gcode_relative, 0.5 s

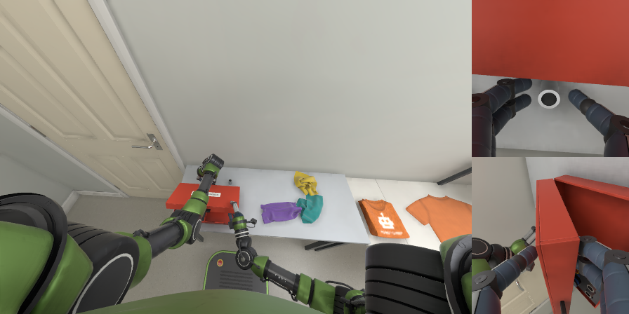R 367 48 147, 77 36 -53, -56 -1 -83, 28, tips 0 -23 146, 12 22 147, -12 22 147. L 554 223 37, 0 -1 -100, 0 100 -1, 43, tips 0 30 146, 12 -30 147, -12 -30 147. Base. Camera 106 6 941, 59 5 -81, 8 -100 0

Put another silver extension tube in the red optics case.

T1 G91 G1 X0.0 Y0.0 Z0.0 A0.0 B0.0 C0.0 S26.7
T2 G91 G1 X0.0 Y0.0 Z0.0 A0.0 B0.0 C0.0 S20.4
T2 M100 (thumb) 0.0 -12.0 0.1
T2 M100 (index) 0.0 11.4 0.0
T2 M100 (middle) 0.0 12.3 -0.1
